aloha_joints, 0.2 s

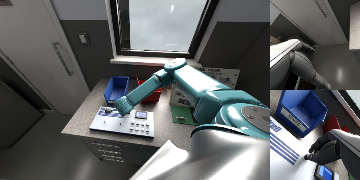R joints 86 41 -113 121 41 -98 132, 423 -235 66, 3 -6 -100, 71 -70 6, 2, tips 15 39 124, 24 56 125, 7 57 125. L joints 72 65 -31 124 74 -104 45, 419 321 352, 0 0 -100, -100 0 0, 96, tips 15 12 123, 21 -106 124, 4 -106 125. Torso joints 410. Base. Head -37 41. Camera 105 -50 565, 60 -45 -66, -60 -80 0
[1.257, 1.138, -0.546, 2.161, 1.288, -1.812, 0.785, 1.00, 0.015, 0.012, 0.123, 0.021, -0.106, 0.124, 0.004, -0.106, 0.125, 1.503, 0.712, -1.964, 2.117, 0.708, -1.711, 2.310, 0.02, 0.015, 0.039, 0.124, 0.024, 0.056, 0.125, 0.007, 0.057, 0.125, 0.410, 0.000, 0.000, 0.000, -0.643, 0.719]

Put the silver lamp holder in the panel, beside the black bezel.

[1.258, 1.138, -0.546, 2.159, 1.289, -1.812, 0.784, 1.00, 0.015, 0.012, 0.123, 0.021, -0.106, 0.124, 0.004, -0.106, 0.125, 1.505, 0.698, -1.988, 2.105, 0.702, -1.700, 2.326, 0.00, 0.016, 0.053, 0.119, 0.022, 0.048, 0.122, 0.006, 0.049, 0.122, 0.410, 0.000, 0.000, 0.000, -0.643, 0.719]
